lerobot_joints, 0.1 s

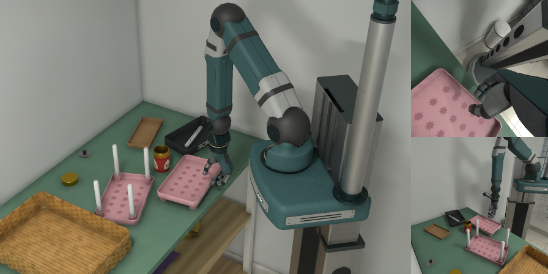R joints 65 47 134 0 147, 213 -307 67, 51 -31 -80, -68 41 -60, 22, tips 15 28 125, 21 65 126, 4 65 126. Torso joints 769. Base. Camera 495 1220 1289, -14 -81 -56, -99 17 0
{"j1.pos": 64.5, "j2.pos": 46.9, "j3.pos": 133.6, "j4.pos": -0.4, "j5.pos": 146.5, "grip.pos": 23, "thumb_x.pos": 15.2, "thumb_y.pos": 28.1, "thumb_z.pos": 124.6, "index_x.pos": 21.1, "index_y.pos": 65.0, "index_z.pos": 125.7, "middle_x.pos": 4.2, "middle_y.pos": 65.2, "middle_z.pos": 125.6, "t1.pos": 769.3, "forward.pos": 0.0, "left.pos": 0.0, "turn_left.pos": 0.0}

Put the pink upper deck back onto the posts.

{"j1.pos": 64.7, "j2.pos": 51.0, "j3.pos": 131.9, "j4.pos": -2.8, "j5.pos": 146.3, "grip.pos": 23, "thumb_x.pos": 15.2, "thumb_y.pos": 28.2, "thumb_z.pos": 124.6, "index_x.pos": 21.1, "index_y.pos": 65.0, "index_z.pos": 125.8, "middle_x.pos": 4.2, "middle_y.pos": 65.1, "middle_z.pos": 125.6, "t1.pos": 769.3, "forward.pos": 0.0, "left.pos": 0.0, "turn_left.pos": 0.0}
